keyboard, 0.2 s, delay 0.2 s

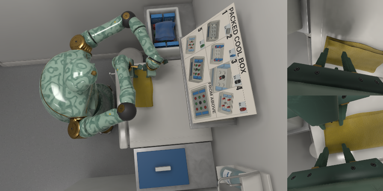R -51 1220 404, 35 94 4, 10 0 -100, 41. L 25 1221 405, -17 98 -1, 9 1 -100, 41. Base. Camera 1277, 0 98 21, 100 0 0

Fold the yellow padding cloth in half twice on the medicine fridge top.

R> d2 f13 w2 L> f14 s1
